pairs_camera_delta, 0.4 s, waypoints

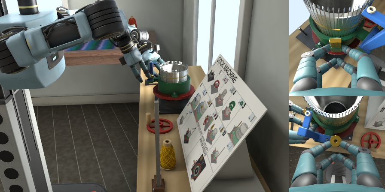R 0 -76 1168, 45 78 43, 15 42 -90, 16, tips 18 -19 129, 19 13 129, -19 6 128, -19 -6 128. L 70 -82 1276, 43 88 -19, -81 28 -51, 19, tips 18 16 129, 19 -20 131, -19 -5 125, -19 4 125. Base. Camera 1321, -4 -91 -42

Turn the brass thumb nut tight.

R: position x=+6 y=+1 z=+1 rotation rx=+0.0 ry=+0.4 rz=+0.0 grip=-12 thumb thumb_x=+0 thumb_y=+1 thumb_z=+0 index index_x=+0 index_y=-2 index_z=+0 middle middle_x=+0 middle_y=-1 middle_z=+0 ring ring_x=+0 ring_y=+1 ring_z=+0 | L: position x=-1 y=+1 z=-1 rotation rx=-0.2 ry=+0.3 rz=+0.2 grip=-15 thumb thumb_x=+0 thumb_y=-36 thumb_z=-24 index index_x=-1 index_y=+54 index_z=-53 middle middle_x=+0 middle_y=+37 middle_z=-37 ring ring_x=+0 ring_y=-38 ring_z=-37 | base forward=+0 left=+0 turn_left=+0.0
